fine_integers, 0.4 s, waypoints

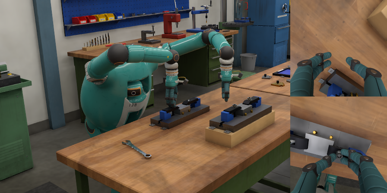R 426 -36 92, 0 -1 -100, 33 -94 1, 10, tips 0 -14 145, 12 13 146, -12 12 146. L 560 235 80, 0 0 -100, 59 -81 0, 36, tips 0 27 146, 12 -26 147, -12 -26 147. Base. Camera 1601 -1388 665, -68 67 -28, 71 70 -5
42586,-3573,9168,30866,5248,-22,961,0,-1432,14523,1152,1307,14647,-1151,1170,14612,56003,23451,7986,-29840,-9782,52,3622,0,2710,14562,1151,-2599,14689,-1152,-2645,14703,0,0,0

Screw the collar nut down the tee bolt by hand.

42563,-3531,9542,30873,5253,-14,1328,0,-1698,14538,1152,1541,14666,-1152,1433,14622,55992,23462,7988,-29842,-9783,51,3644,0,2755,14526,1151,-2658,14625,-1152,-2634,14709,65,1,3
